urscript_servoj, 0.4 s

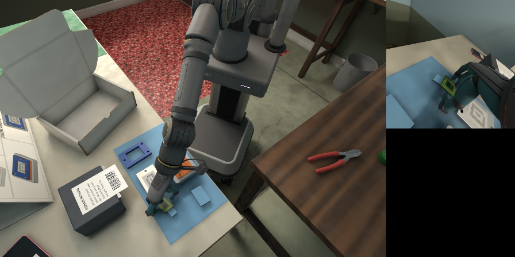R joints 3 58 11 69 -41 18 61, 685 46 1, 8 21 -97, 93 -36 0, 24, tips 13 14 91, 13 64 91, 5 37 62. Torso joints 505. Base. Camera 824 176 604, -54 -22 -81, -41 91 2
servoj([0.0532, 1.0075, 0.1940, 1.2069, -0.7165, 0.3209, 1.0562])
rq_move(180)
set_thumb([0.013, 0.014, 0.091])
set_index([0.013, 0.064, 0.091])
set_middle([0.005, 0.037, 0.062])
set_torso([0.505])
set_base([0.000, 0.000, 0.0000])

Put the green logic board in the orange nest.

servoj([0.0536, 1.0078, 0.1945, 1.2060, -0.7162, 0.3215, 1.0559])
rq_move(230)
set_thumb([0.015, 0.023, 0.091])
set_index([0.015, 0.054, 0.091])
